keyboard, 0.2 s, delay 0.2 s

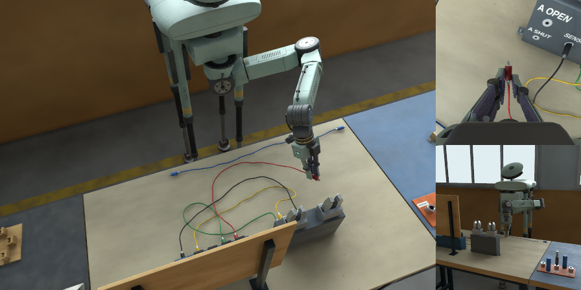R 293 995 600, 26 90 -34, -76 -3 -65, 13. Base. Camera 1099, -4 80 59, 100 4 0

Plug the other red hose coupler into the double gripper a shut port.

> a3 f8 s16 i4 e7 j2 x13
